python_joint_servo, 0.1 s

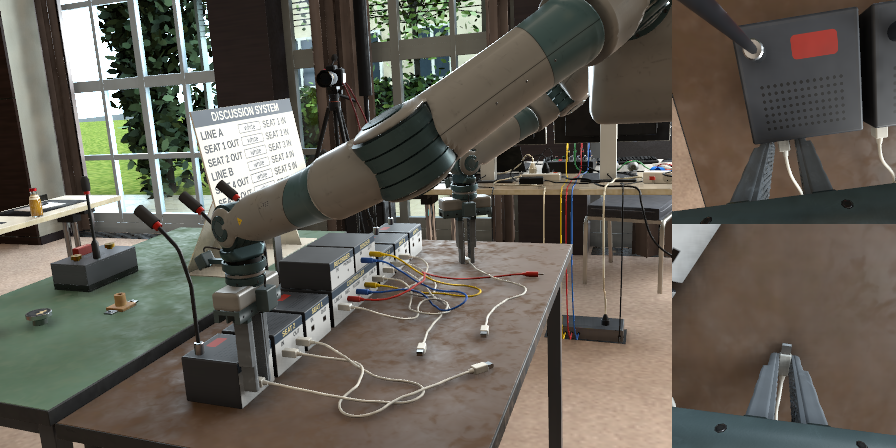R joints 41 60 -77 102 58 -66 106, 468 -393 13, 0 0 -100, -86 -51 0, 14. L joints 50 50 -70 74 69 -72 22, 612 458 43, -1 0 -100, 0 -100 0, 26. Torso joints 886. Base. Camera 44 1338 516, 41 -89 -21, -91 -40 -8
right.servo_j([0.714, 1.042, -1.345, 1.787, 1.018, -1.159, 1.847])
right.gripper.move(0.014)
left.servo_j([0.874, 0.879, -1.223, 1.289, 1.206, -1.260, 0.388])
left.gripper.move(0.026)
torso.move(0.886)
base.move(0.000, 0.000, 0.000)

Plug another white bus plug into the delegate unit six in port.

right.servo_j([0.736, 1.062, -1.335, 1.825, 1.038, -1.191, 1.839])
right.gripper.move(0.000)
left.servo_j([0.884, 0.908, -1.216, 1.350, 1.210, -1.290, 0.425])
